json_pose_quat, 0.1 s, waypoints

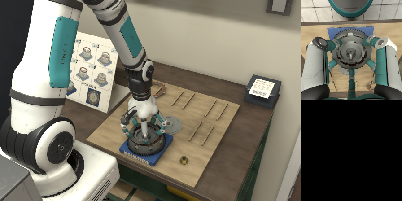R 441 2 97, 0 0 -100, 83 56 0, 88, tips 0 -52 146, 53 -17 146, 32 42 147, -30 41 146, -49 -17 146. Base. Camera -191 -444 845, 65 43 -63, 51 -86 -5
{"arm": {"position": [0.441, 0.002, 0.097], "rotation": [0.000, -0.467, -0.884, 0.000], "gripper": 0.088, "thumb": [0.000, -0.052, 0.146], "index": [0.053, -0.017, 0.146], "middle": [0.032, 0.042, 0.147], "ring": [-0.030, 0.041, 0.146], "little": [-0.049, -0.017, 0.146]}, "base": [0.000, 0.000, 0.000]}

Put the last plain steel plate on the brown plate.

{"arm": {"position": [0.442, 0.002, 0.097], "rotation": [0.001, -0.466, -0.885, 0.000], "gripper": 0.073, "thumb": [0.000, -0.039, 0.143], "index": [0.037, -0.012, 0.144], "middle": [0.019, 0.026, 0.143], "ring": [-0.018, 0.026, 0.142], "little": [-0.030, -0.010, 0.142]}}
